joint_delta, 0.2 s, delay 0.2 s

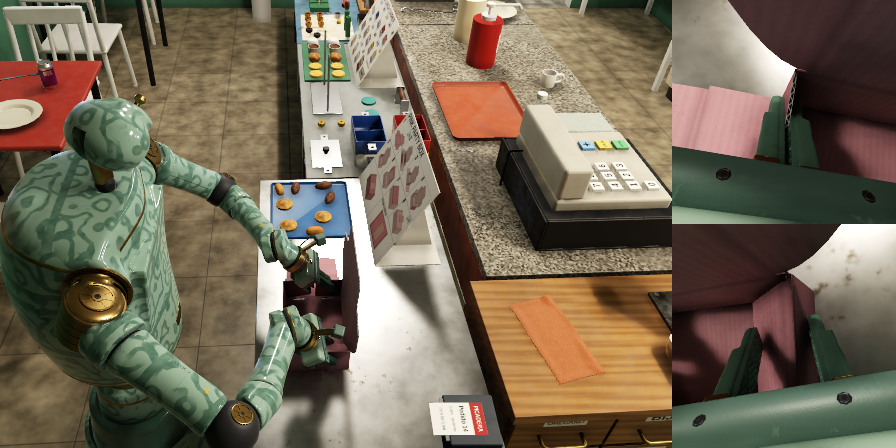R joints 72 38 -93 110 56 -67 -79, 503 -88 873, 49 28 -83, 11 -96 -26, 41. L joints 43 32 -64 109 34 -89 -89, 528 130 864, 70 -3 -72, -4 -100 1, 2. Torso joints 339. Base. Camera 393 -971 2045, 9 75 -66, 99 -10 3

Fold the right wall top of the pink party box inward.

R508429472474539315619494 L495501496496477518504498 B500500500
